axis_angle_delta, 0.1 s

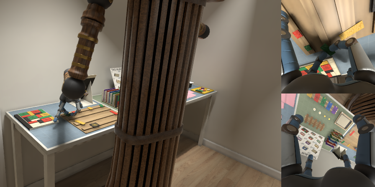R 534 -402 1247, 0 0 -100, 0 100 0, 195, tips 0 -110 179, 109 0 179, 0 109 179, -109 0 179. L 428 266 845, 1 0 -100, -80 -60 0, 18, tips 0 19 163, 139 0 163, 0 -19 163, -143 0 161. Base. Camera -936 681 1470, 77 -56 -29, -56 -82 11

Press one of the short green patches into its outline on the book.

right position: 0.0 0.0 0.0; rotation: -0.98 -0.22 -0.01 0.1
left position: -1.0 5.3 -0.2; rotation: 0.00 0.01 -1.00 14.7; gripper: 1.5; thumb: 0.0 -0.1 0.0; index: 0.0 0.0 0.0; middle: 0.0 0.1 -0.1; ring: -0.1 0.0 -0.1
base: 0.0 0.0 0.0
